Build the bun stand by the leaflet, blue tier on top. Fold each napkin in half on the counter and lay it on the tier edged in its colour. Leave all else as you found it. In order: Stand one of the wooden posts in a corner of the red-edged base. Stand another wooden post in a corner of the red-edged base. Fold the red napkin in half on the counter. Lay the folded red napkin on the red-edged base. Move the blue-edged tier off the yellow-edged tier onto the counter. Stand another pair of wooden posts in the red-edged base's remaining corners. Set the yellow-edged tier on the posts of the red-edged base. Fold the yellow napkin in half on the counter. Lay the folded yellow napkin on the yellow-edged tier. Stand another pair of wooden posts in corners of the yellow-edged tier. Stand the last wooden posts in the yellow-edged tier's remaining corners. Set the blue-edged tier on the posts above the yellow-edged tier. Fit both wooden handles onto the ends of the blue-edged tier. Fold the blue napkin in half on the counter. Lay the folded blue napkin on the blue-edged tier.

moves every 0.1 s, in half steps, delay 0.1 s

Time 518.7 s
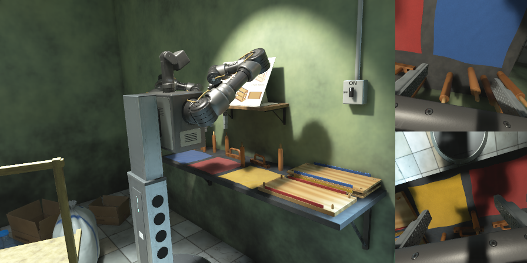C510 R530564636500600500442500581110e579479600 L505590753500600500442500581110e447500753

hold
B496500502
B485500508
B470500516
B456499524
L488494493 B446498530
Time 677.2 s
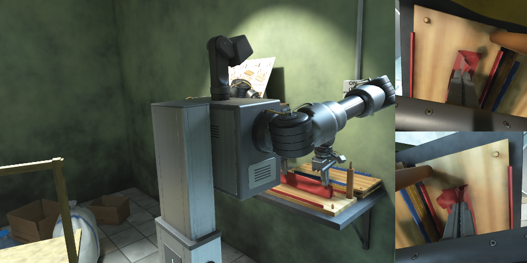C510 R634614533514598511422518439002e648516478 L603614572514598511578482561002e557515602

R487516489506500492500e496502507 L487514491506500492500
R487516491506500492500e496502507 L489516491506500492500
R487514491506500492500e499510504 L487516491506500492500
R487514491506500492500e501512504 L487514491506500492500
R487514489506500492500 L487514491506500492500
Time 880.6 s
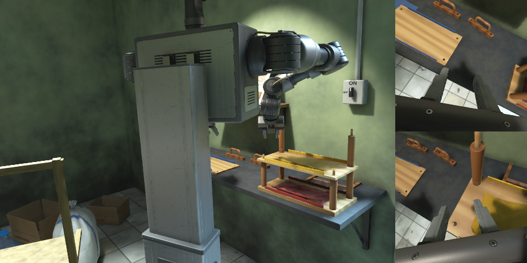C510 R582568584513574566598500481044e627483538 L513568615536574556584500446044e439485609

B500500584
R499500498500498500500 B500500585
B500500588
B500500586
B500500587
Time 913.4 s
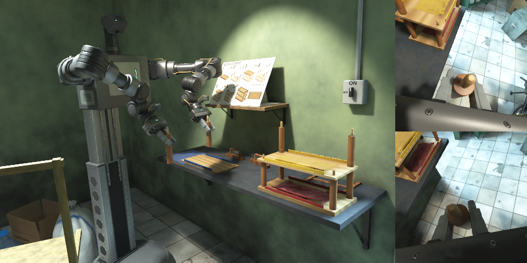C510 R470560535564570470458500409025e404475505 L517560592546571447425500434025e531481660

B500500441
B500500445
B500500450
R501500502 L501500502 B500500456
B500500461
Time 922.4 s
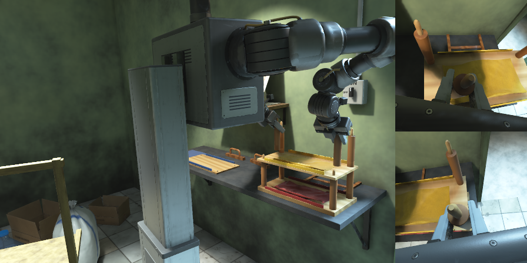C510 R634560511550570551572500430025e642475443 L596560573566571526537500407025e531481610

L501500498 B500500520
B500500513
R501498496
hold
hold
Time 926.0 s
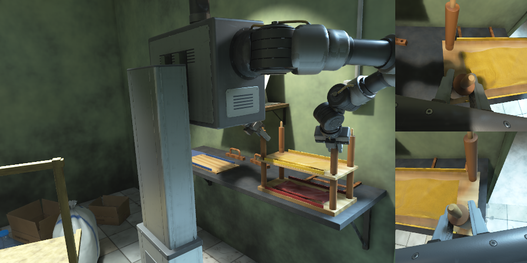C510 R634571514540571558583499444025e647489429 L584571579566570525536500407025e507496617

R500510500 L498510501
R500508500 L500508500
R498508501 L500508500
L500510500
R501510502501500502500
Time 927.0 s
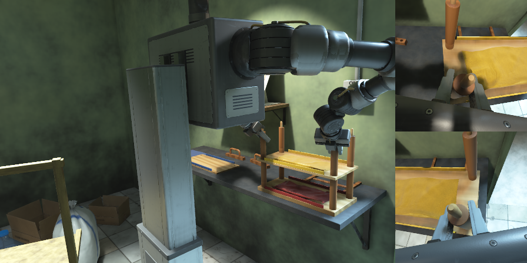C510 R634572514540570559583499444025e646491429 L584572579567570525536500407025e506498617

hold
L500502500
hold
hold
hold
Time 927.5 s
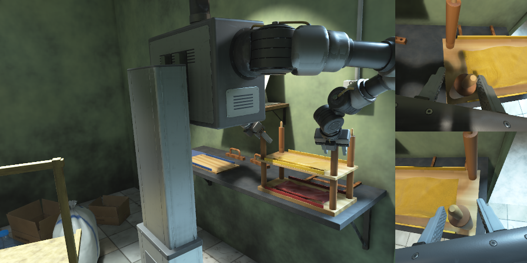C510 R634572514540571558583499444054e646490429 L584572579566571525536500407054e507497617

hold
hold
hold
hold
hold
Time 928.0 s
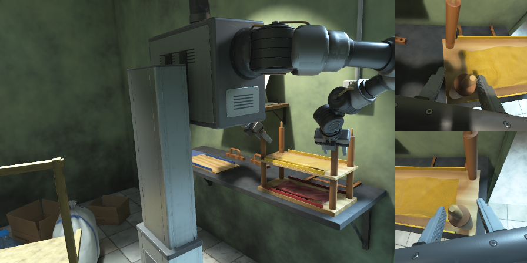C510 R634572514540571558583499444054e646490429 L584572579566571525536500407054e507497617

hold
hold
R500490500 L498490501
R500476500 L498478501
R499460498e504464507 L499460498e519462501
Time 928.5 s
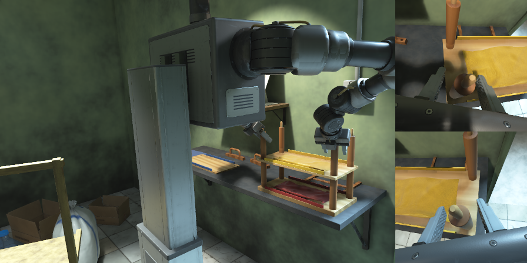C510 R635570514540571558583499444054e647489429 L584570579566571525536500407054e507495617

R498450499e503452510 L499450498e527450499
R498446499e501446512 L498444499e530440496
R498446499e497444513 L498446499e529438494
R499444498500500500500e497442511 L498446501e527436493
R499446498501502502497e497442511 L500448500500500500497e525436493
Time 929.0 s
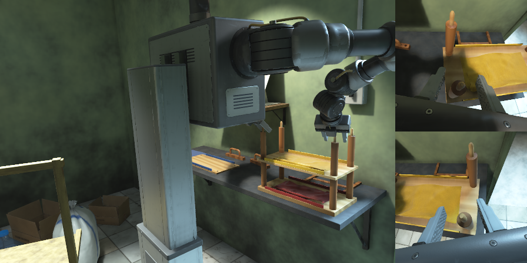C510 R634556514540571559583500444054e647476431 L583557579566571525535499407054e513481616

R497454497499508504500e492444525 L499454496498494501500
R493464496500514508500e488442541 L499462490492486502496
R490478492499524513500e482442561 L502476485489476505500
R489486491500532515497 L505486482485470506500
R489490489498536517500 L505490480485466506500e582436436
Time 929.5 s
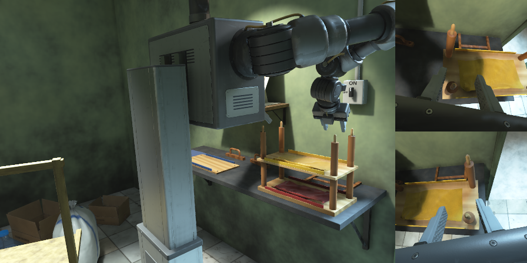C510 R632548512543574553573506432048e643462442 L583548576561574528548493413050e527465608

R486490487498538517500 L503492481483464507496e571432433
R484490488498538517500 L500490479483464507500e557434437
R482490488499538519496 L500490477483464507500e546444442
R482492488499536519500 L500490477483466507500e534456451
R483490490499536519500 L502490479483466507496
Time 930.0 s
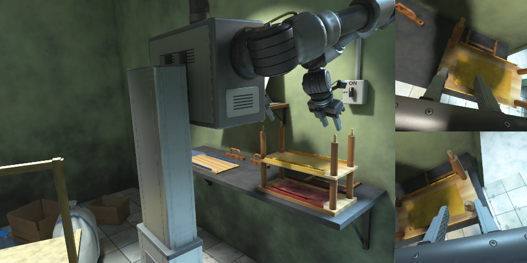C510 R628546509545581538546516413044e636451455 L584546571548581534573485433046e541451593

R483494492499536519500 L500492479483466505500
R486496494498536517496 L500494484485468504500
R486498495500534516500 L496500485485470506500
R486500495500534516500 L493500489485470506496
R486502495500534516500 L492502488483468505500
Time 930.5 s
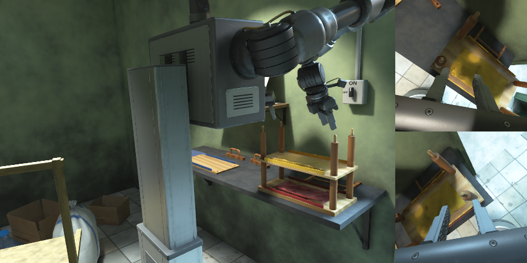C510 R625545507541588525514521403040e633447460 L583545566534588533589481459038e544447588

R487502497498532517496 L493502489483468505500
R485500498498532517500 L493502489483468505500
R487500497498534517500 L493500489485470504496
R485502498500534516500 L492502488485470506500
R485502498500534516496e501496498 L492502488485468506500
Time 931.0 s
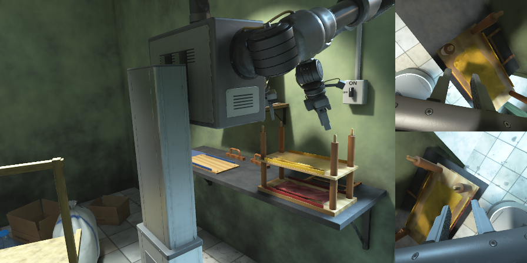C510 R621545507534593513482520404036e632446461 L582545564522593528597481487034e543447589

R486502495501534518500e498498499 L494502485485468504500
R487500497500532516500 L494500487485470504496
R485502498500532516500 L492500488483470505500
R485502498498532517496 L492500488483468505500e492500508
R485500500499534519500 L494502487485468504500
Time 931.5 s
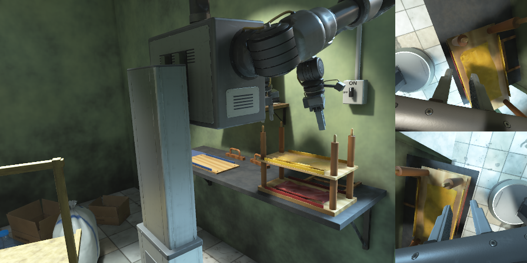C510 R617546506522597505452515413028e632447461 L580546560511598519597486517030e542449590

R485500500500534516500 L494500487485470506496
R485500498500534516500 L494500485483470507500
R485502498500532516496 L494500485483468505500
R484500500501534518500 L494502487485468504500
R485500500500532516500 L494500487485470504500
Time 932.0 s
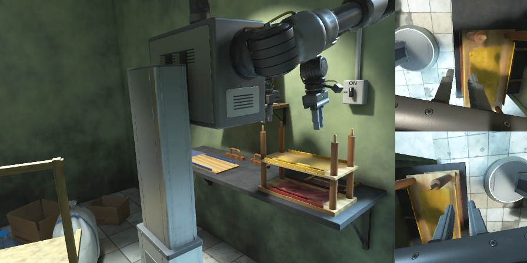C510 R614546506508600501427506431024e635450458 L578546557503600507589494545026e540451593

R487500499500526515500 L495500489487476504500
R491500498499520511500 L497500490490482503500
R494500500 L498500494
L499500498498496501500
hold
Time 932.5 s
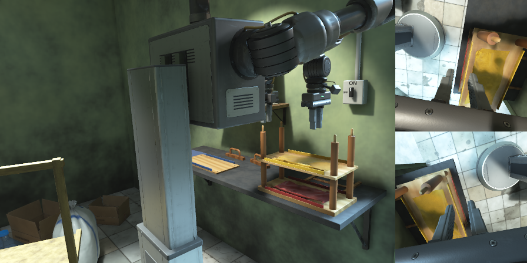C510 R612546506500600500418500443024e636451456 L578546555500600500582500557026e539453596

hold
B500500502
B500500507
B500500514
B500500521
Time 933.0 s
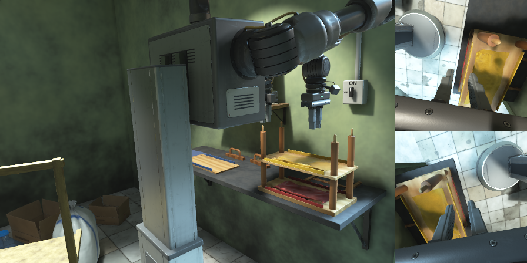C510 R611546509500600500420500441024e636451459 L576546557500600500581500559026e536453596

B500500528
L497500503 B500500535
R499500502 B500500541
B500500547
B500500554
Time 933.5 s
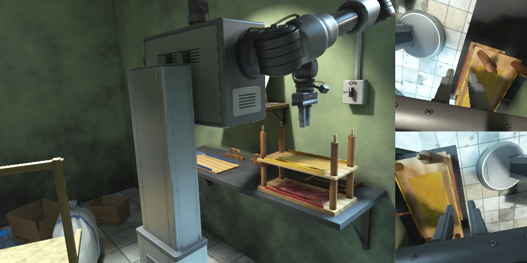C510 R604546523500600500428500431024e636452477 L563546566500600500572500569026e518453600

L498498501 B500500559
B500500563
R496498501 B500500568
B500500574
B500500576
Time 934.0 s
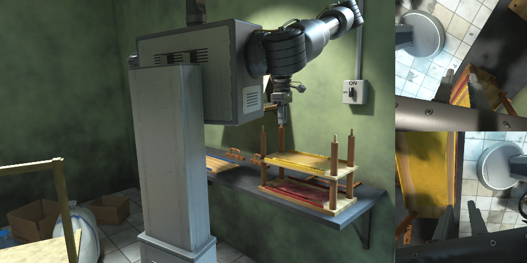C510 R587546546500600500447500415024e629451509 L537546578500600500554500584026e485453600

R498500501 B500500579
L498500499 B500500581
B500500585
B500500585
B500500587
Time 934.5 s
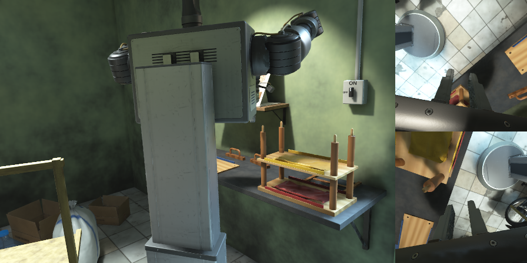C510 R555546570500600500478500403024e609452546 L497546583500600500523500597026e445453589

B500500586
B500500585
B500500584
B500500584
B500500581
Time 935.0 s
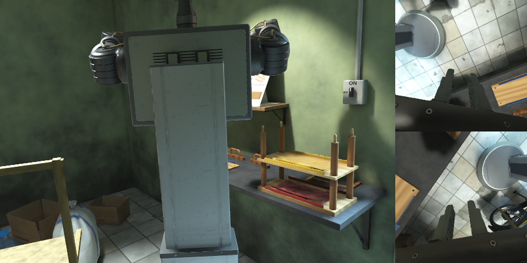C510 R520546582500600500509500400024e579452576 L460546576500600500492500600026e409453566

B500500578
B500500576
B500500570
B500500567
B500500561
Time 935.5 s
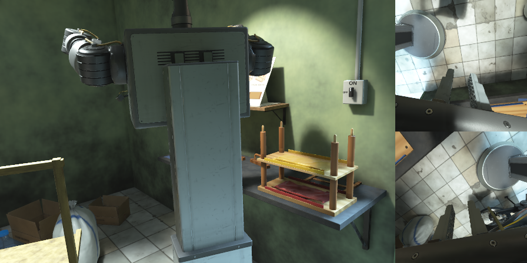C510 R491546583500600500533500405024e546452592 L435546563500600500468500595026e385453537

B500500555
L502500501 B500500550
R502500501 B500500544
B500500538
B500500530
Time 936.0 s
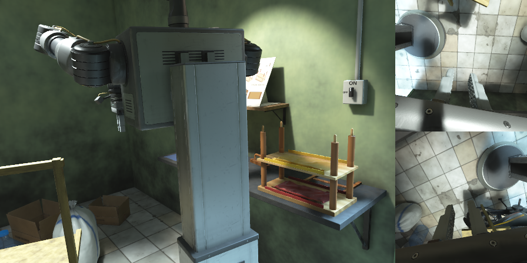C510 R469546579500600500550500413024e523452598 L417546549500600500450500587026e374453515

R504500499 B500500523
B500500517
R504500501 L502498501 B500500510
B501500503
L502500501 B504500500
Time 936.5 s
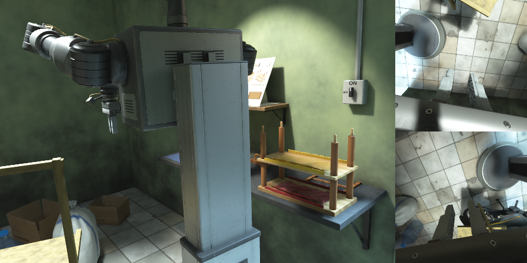C510 R464546578500600500554500416024e515452600 L414546546500600500447500585026e371453508

B510500499
R499500502 B516500499
B522500499
B528500500
B534500500
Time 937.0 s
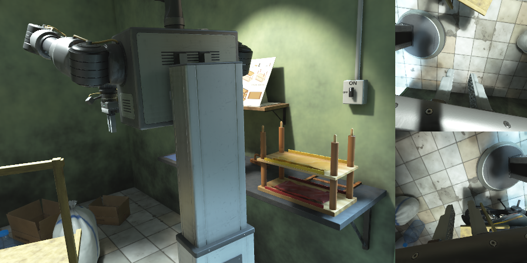C510 R460546585500600500553500415024e511452608 L409546553500600500447500585026e367453517

B539500500
B544500500
B549500500
B553500500
B557500500
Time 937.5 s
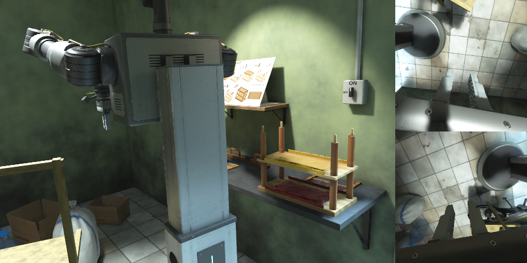C510 R445546608500600500553500415024e498451628 L395546576500600500447500585026e354453537

B561500500
B564500499
B566500499
B568500500
B569500500
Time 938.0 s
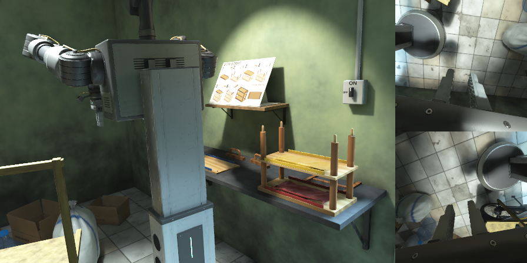C510 R429546635500600500553500415024e480451657 L378546603500600500447500585026e336453566

B570500500
B572500500
B570500500
B572500499
B570500499
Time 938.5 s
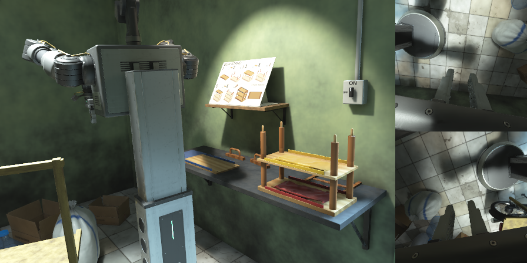C510 R407546670500600500553500415024e460452689 L356546638500600500447500585026e315453598

B567500500
B566500500
B563500500
B560500500
B557500500
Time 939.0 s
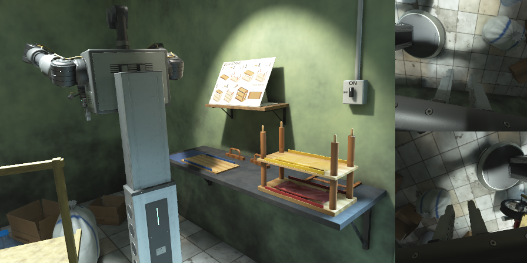C510 R390546696500600500553500415024e441452718 L339546665500600500447500585026e297453627

B553500500
B549500500
B543500500
B538500499
B533500499
